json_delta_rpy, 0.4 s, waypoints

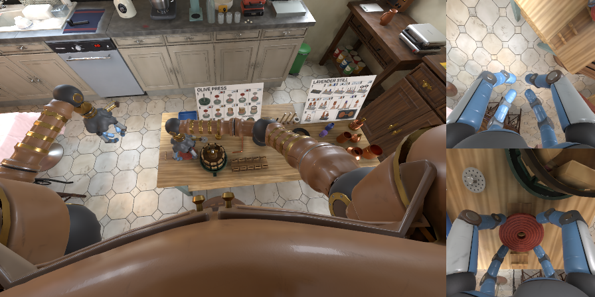R 513 180 854, 0 0 -100, -71 71 0, 93, tips 0 -54 178, 57 0 178, 1 58 178, -55 0 178. L 572 521 1024, 0 0 -100, 0 -100 0, 34, tips 0 27 179, 27 0 179, 0 -27 179, -27 0 179. Base. Camera 97 -2 1743, 42 -5 -91, -11 -99 0

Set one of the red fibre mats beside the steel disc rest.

{"right": {"position": {"x": -0.8, "y": 0.2, "z": -7.3}, "grip": 0.40, "thumb": {"thumb_x": 0.0, "thumb_y": 13.6, "thumb_z": -3.8}, "index": {"index_x": -20.0, "index_y": 2.0, "index_z": -5.0}, "middle": {"middle_x": 1.9, "middle_y": -22.3, "middle_z": -5.3}, "ring": {"ring_x": 15.0, "ring_y": 0.0, "ring_z": -3.0}}, "left": {"position": {"x": -0.1, "y": 0.0, "z": -0.1}, "rotation": {"roll": 0.1, "pitch": -0.1, "yaw": 0.0}, "thumb": {"thumb_x": 0.0, "thumb_y": -0.1, "thumb_z": 0.0}, "index": {"index_x": 0.1, "index_y": 0.0, "index_z": -0.2}, "middle": {"middle_x": 0.0, "middle_y": -0.1, "middle_z": -0.2}, "ring": {"ring_x": -0.1, "ring_y": 0.0, "ring_z": -0.2}}, "base": {"forward": 0.1, "left": -0.1, "turn_left": 0.0}}
